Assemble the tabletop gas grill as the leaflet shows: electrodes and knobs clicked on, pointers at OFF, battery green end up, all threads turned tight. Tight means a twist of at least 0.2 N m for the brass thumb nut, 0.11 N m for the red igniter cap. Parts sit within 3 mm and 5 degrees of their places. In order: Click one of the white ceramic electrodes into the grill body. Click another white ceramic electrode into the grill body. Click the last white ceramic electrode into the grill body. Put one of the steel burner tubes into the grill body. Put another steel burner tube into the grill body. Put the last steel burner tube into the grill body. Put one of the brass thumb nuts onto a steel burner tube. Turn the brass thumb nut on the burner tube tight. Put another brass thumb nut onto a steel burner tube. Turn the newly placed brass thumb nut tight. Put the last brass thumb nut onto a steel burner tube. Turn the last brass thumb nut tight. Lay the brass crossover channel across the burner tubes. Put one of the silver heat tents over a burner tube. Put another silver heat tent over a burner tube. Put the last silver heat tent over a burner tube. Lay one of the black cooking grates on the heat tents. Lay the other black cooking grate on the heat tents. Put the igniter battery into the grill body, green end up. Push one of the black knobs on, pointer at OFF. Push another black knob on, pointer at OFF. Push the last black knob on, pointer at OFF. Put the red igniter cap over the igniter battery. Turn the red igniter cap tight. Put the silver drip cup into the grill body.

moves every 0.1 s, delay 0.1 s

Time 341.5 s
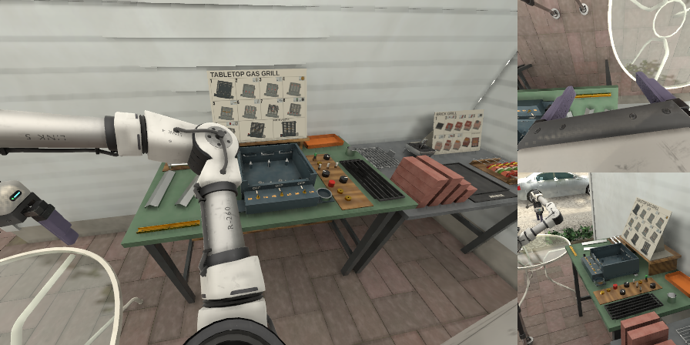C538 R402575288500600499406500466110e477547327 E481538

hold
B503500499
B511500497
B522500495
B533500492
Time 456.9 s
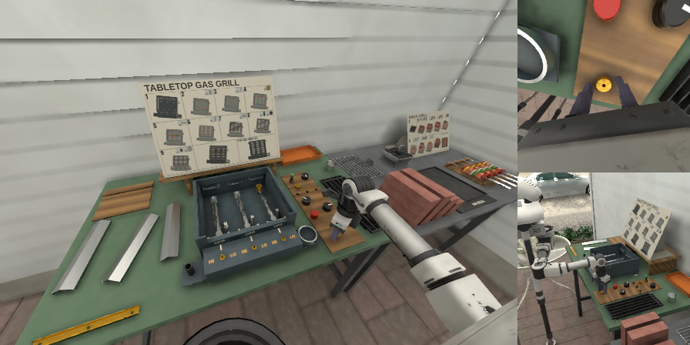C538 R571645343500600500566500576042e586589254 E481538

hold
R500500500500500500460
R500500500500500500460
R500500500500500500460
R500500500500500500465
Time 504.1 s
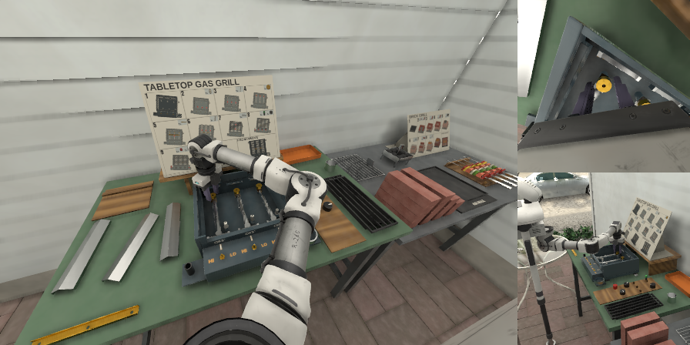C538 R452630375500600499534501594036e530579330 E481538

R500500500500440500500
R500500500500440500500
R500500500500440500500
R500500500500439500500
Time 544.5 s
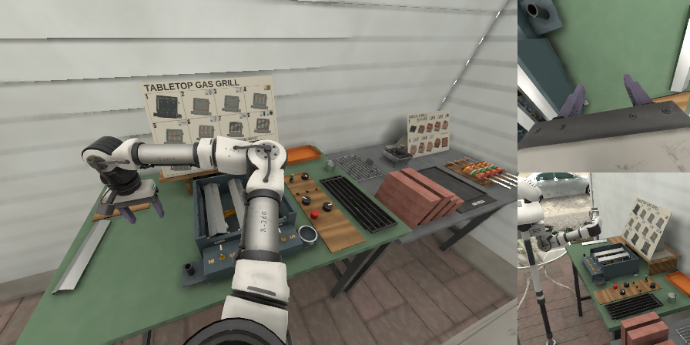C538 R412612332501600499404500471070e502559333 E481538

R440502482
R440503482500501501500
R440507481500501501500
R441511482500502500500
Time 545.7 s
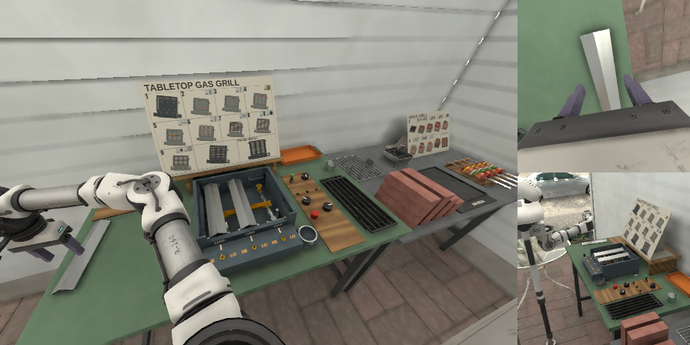C538 R354634313501600500403501474070e444572319 E481538

hold
hold
R501507502500501501500
R501515504500502501500
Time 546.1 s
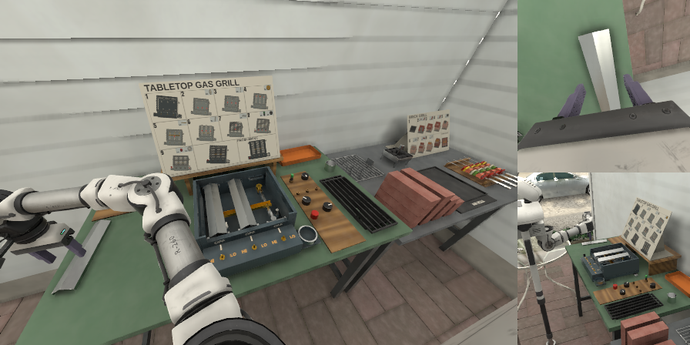C538 R353635313500600500403500474070e444573319 E481538

R501522504
R500524503500501500500
R500523502
R500518501
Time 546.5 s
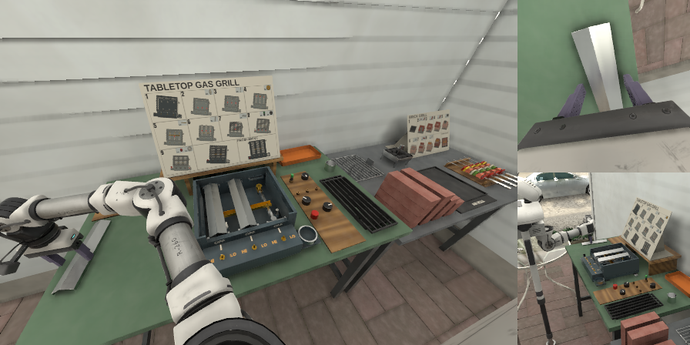C538 R354644315500600500403500476070e444577320 E481538

R500511500
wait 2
R500499500500500500460
R500500500500500500460
R500500500500500500460
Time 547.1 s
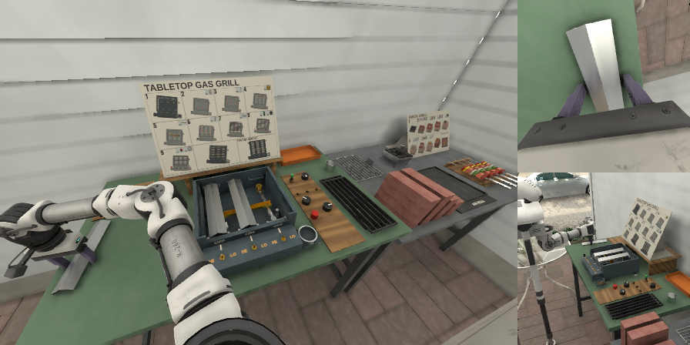C538 R354648315500600500403500476070e444579320 E481538

hold
R500500500500500500460
R500500500500500500490
R500500500500500500490
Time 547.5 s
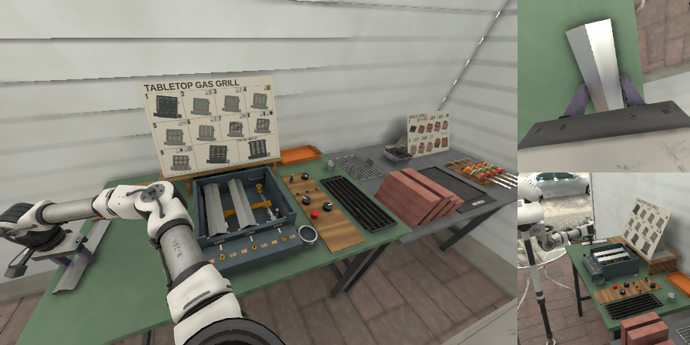C538 R354648315499600500403499476056e444579320 E481538

R500500500500500500490
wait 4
R501490500
R505480501
R517469505
R531466510
R543466514
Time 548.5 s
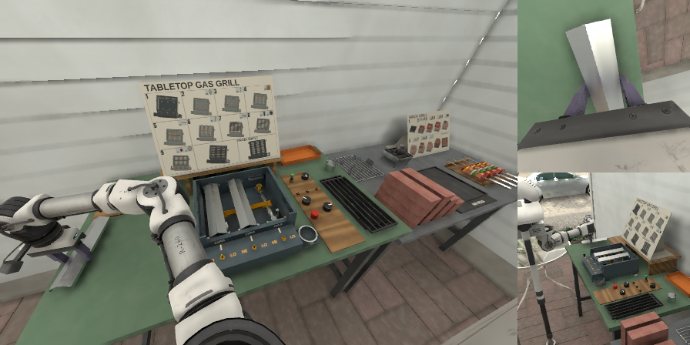C538 R357641316499600500403499476056e447575322 E481538

R551471516
R556476517500499499500
R558478518
R559480518500499499500
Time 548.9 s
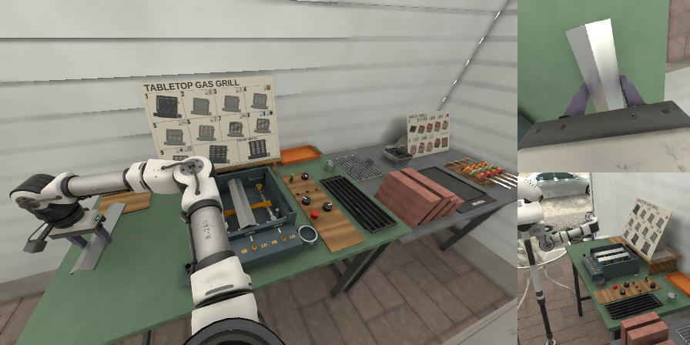C538 R376629322499600500403499476056e467567330 E481538

R559482518500499500500
R559483517
R559483518499499500500
R559483518500498499500
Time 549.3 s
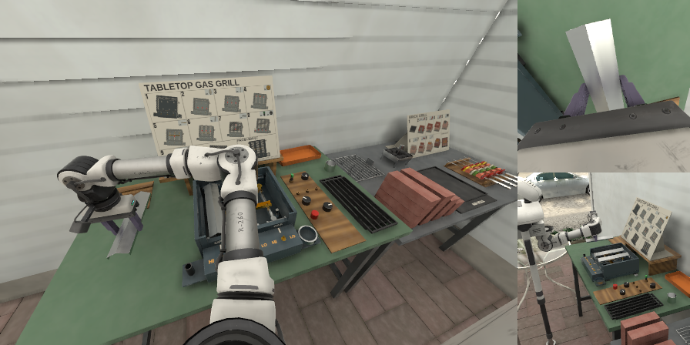C538 R401621330499600500403499475056e492562334 E481538

R559483518
R558482518500499499500
R559482518499499500500
R559483518
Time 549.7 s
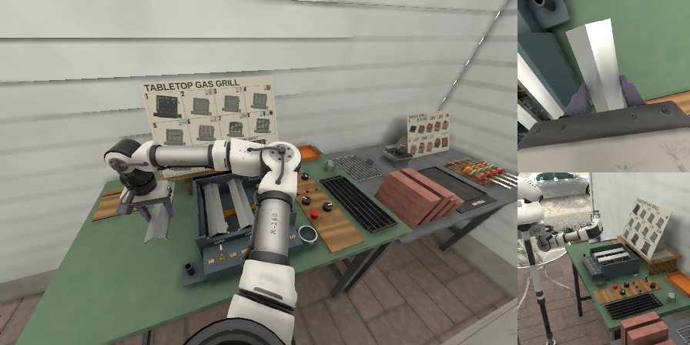C538 R425614338499600500404500473056e516559331 E481538

R559484518500499500500
R558483518
R558483518500499499500
R558483518500499499500
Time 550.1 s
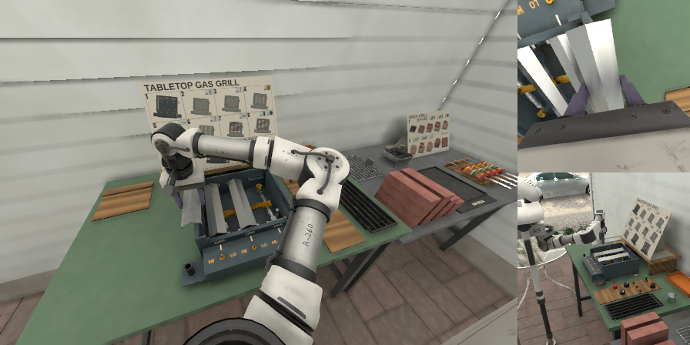C538 R449607346499600500404499471056e537559323 E481538

R558483518500499499500
R558484518500499500500
R559487518500499500500
R559492518e528503474
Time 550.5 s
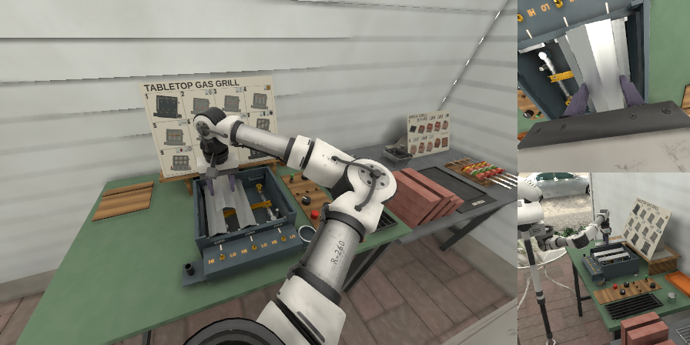C538 R474600354499600499405499469056e553559313 E481538

R558500517500499499500e525491470
R554512516e522493472
R548524514501499499500
R535536511
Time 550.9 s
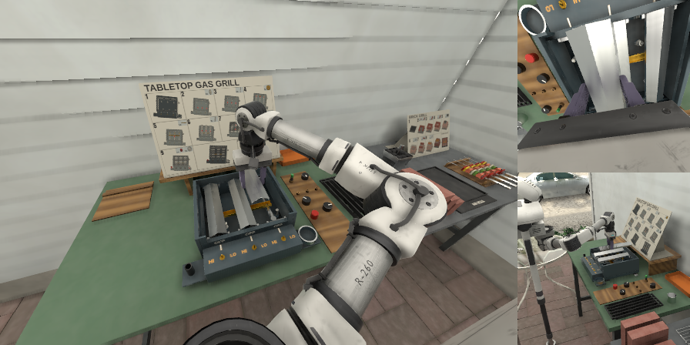C538 R498601361499600499405499468056e564558302 E481538

R522542507
R510537503500500500500
R504527501
R501514500
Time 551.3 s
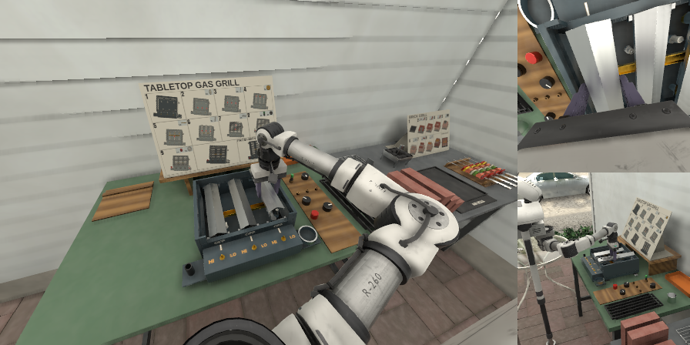C538 R508616365499600499405499467056e569567298 E481538

R500505500
hold
hold
hold
R500504499
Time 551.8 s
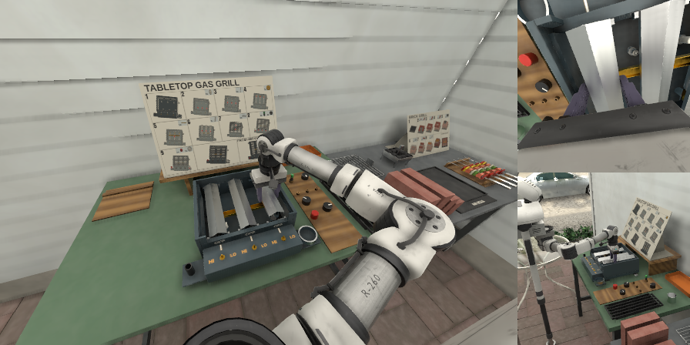C538 R509620365499600499405499467056e569569298 E481538

R500509498501500501500
R500511499
R500510500
R500509500
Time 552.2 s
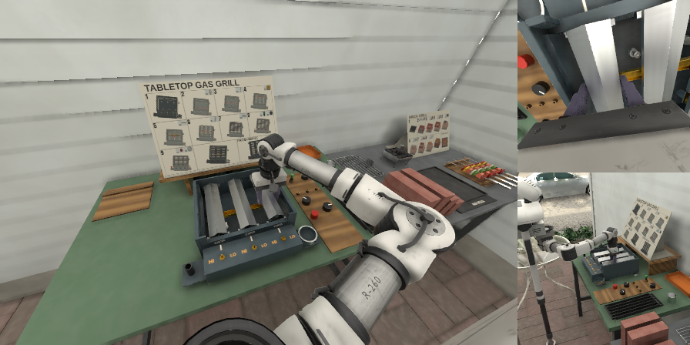C538 R509624364499600500405499467056e570571297 E481538

R500508499
R501505499
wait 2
R500501500499500499510
R500499500499500499509
hold
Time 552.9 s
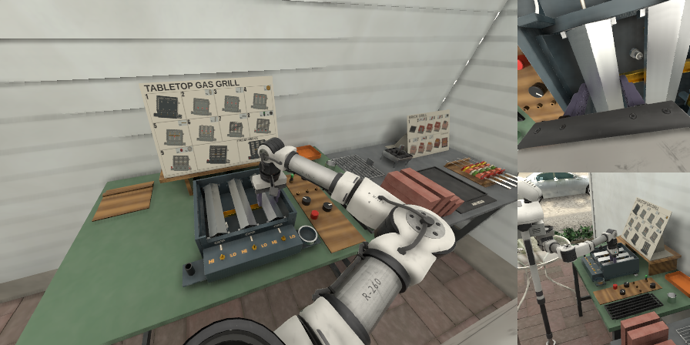C538 R509626364498600501405499467056e571573297 E481538

hold
hold
hold
hold
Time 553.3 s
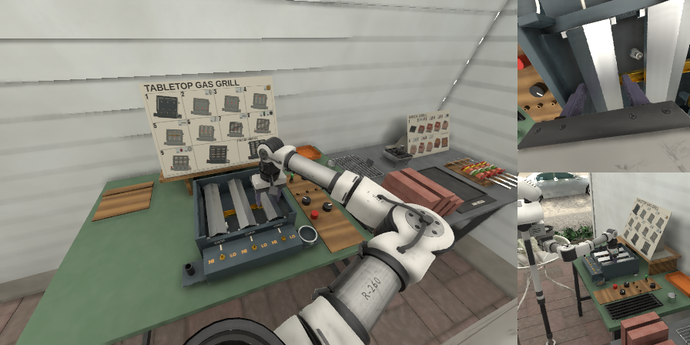C538 R509626364499600501405499467065e571572297 E481538

hold
hold
R500500500500500500460
R500500500500500500460
R500500500500500500490
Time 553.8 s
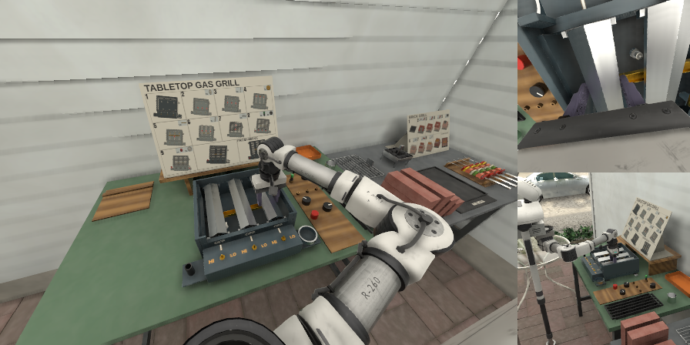C538 R509626364499600500405499467056e570572297 E481538

R500500500500500500490
R500499500500500500490
R500496500
R500495500
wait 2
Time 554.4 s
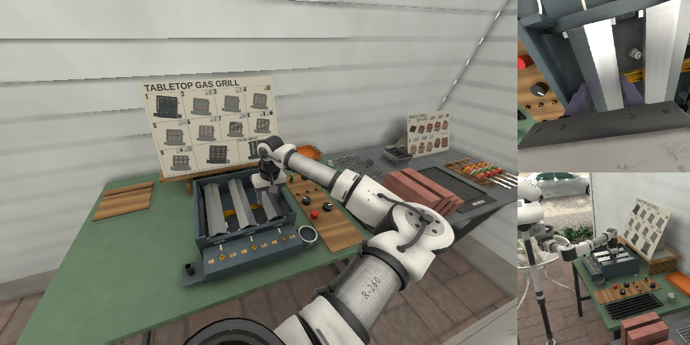C538 R509625364499600500405499467056e570572297 E481538

hold
R501499500502500494500
R502499500504500489500
R501499500504500491500
R500500500
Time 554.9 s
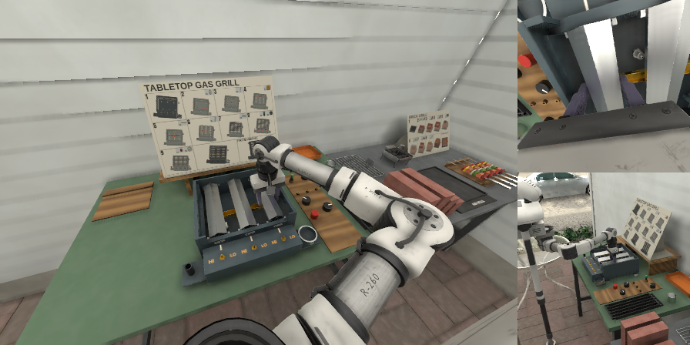C538 R509625364507600503406507468056e569569298 E481538

R500502500
R500503500
R500504500
R500505500
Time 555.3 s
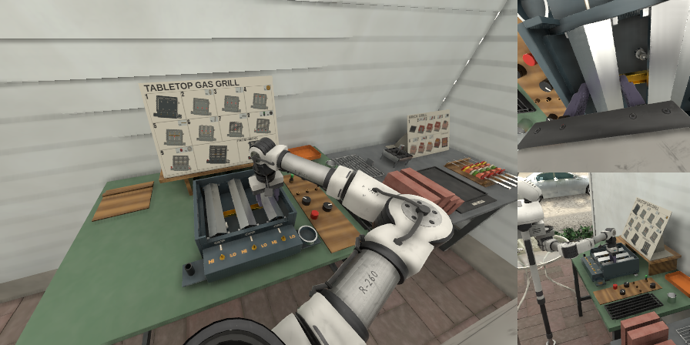C538 R509626364510599504406511468056e569568299 E481538

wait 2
R500501501500500500510
R500501501500500500508
hold
R500501500
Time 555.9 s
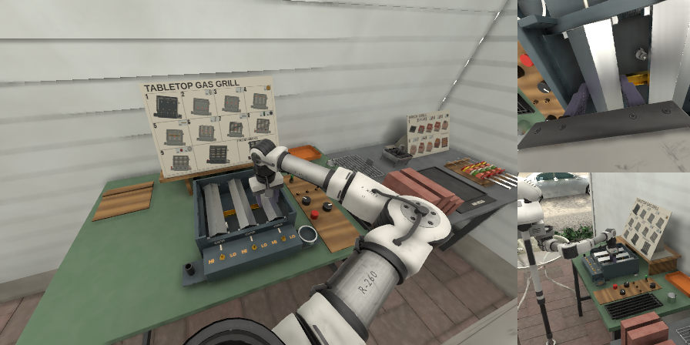C538 R509627364509600504406510468056e569569299 E481538

hold
hold
hold
hold
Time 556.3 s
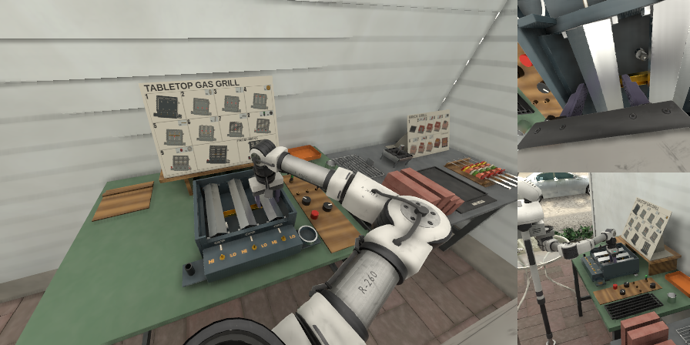C538 R509627364509599504406510468064e569569299 E481538

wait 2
R500491500
R500481500
R500470500
R500465500
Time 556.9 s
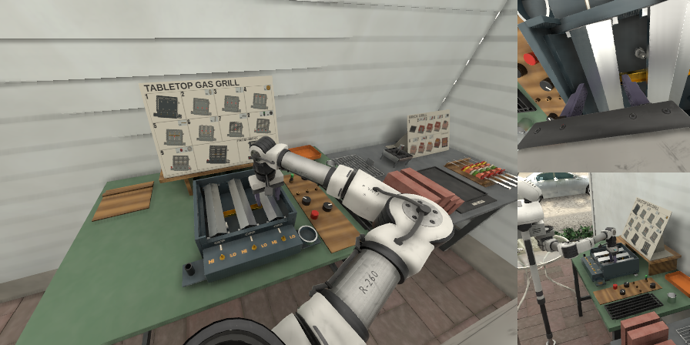C538 R509623364509599504406510468064e569567299 E481538

R500468500
R500476500
R500487500
hold
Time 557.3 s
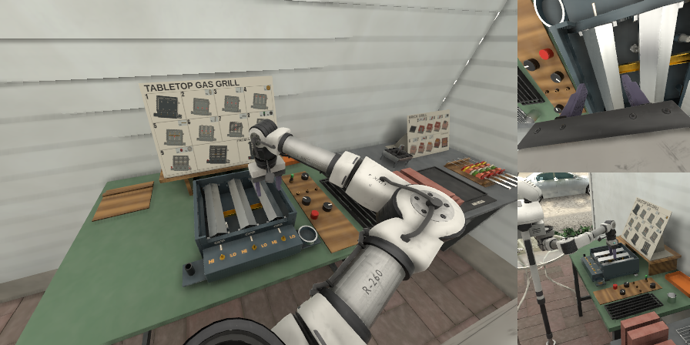C538 R509611364509599504406510468064e567561298 E481538

hold
hold
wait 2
B500498500
B500495500
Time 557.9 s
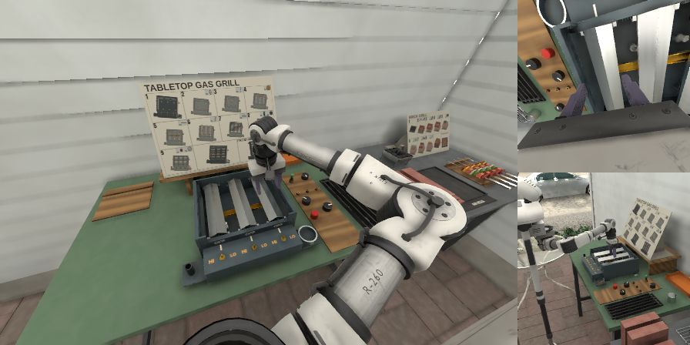C538 R509610364509599504406510468064e567560298 E481538

B501490500
B501486500
B500482500
B500478500
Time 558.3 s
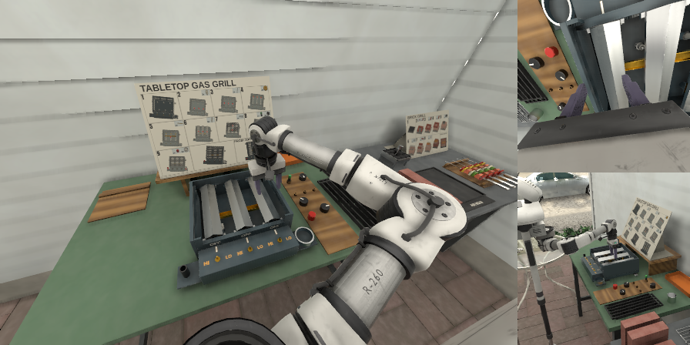C538 R509610364509599504406510468064e567560298 E481538

B500474500
B500471500
B500468500
B500465500
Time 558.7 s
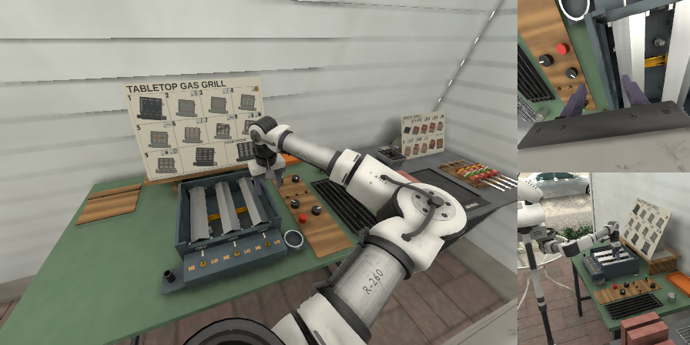C538 R509610364509599504406510468064e566560297 E481538

B500463500
B500461500
B500458500
B501456500
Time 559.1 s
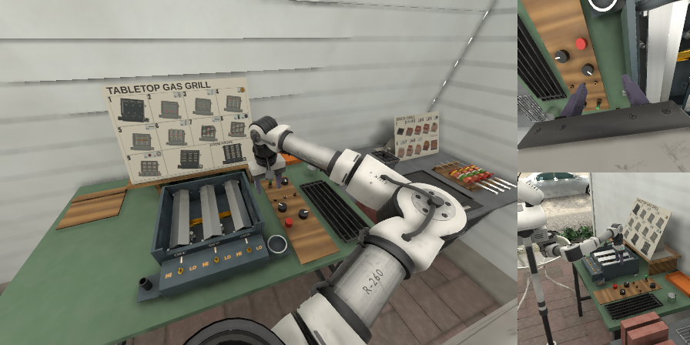C538 R509610364509599504406510468064e565560297 E481538

B501455500
B500455500
B500455501
B500455501
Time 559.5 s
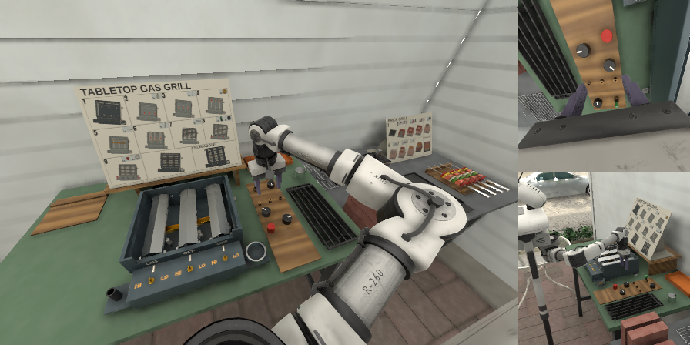C538 R509610364509599504406510468064e565560297 E481538

B500454500
B500455500
B501456500
B501458500
